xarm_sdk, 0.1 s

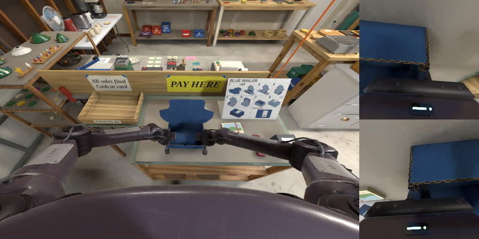R 503 -156 33, 51 -2 -86, 3 100 0, 10. L 507 73 35, 51 -1 -86, 2 100 0, 9. Base. Head 0 55. Camera 120 -1 774, 57 0 -82, 0 -100 0
right.set_servo_cartesian([502.7, -156.3, 33.5, -179.7, 30.9, 178.2])
right.set_gripper_position(75)
left.set_servo_cartesian([507.3, 73.4, 34.7, -180.0, 30.8, 178.8])
left.set_gripper_position(72)
base.move(0.0, 0.0, 0.0)
head.move(0.0, 55.1)

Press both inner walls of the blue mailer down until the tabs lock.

right.set_servo_cartesian([503.1, -154.6, 29.1, -179.8, 31.8, 178.7])
right.set_gripper_position(68)
left.set_servo_cartesian([508.2, 72.1, 21.3, -180.0, 31.7, 178.8])
left.set_gripper_position(66)
base.move(0.0, 0.1, 0.1)
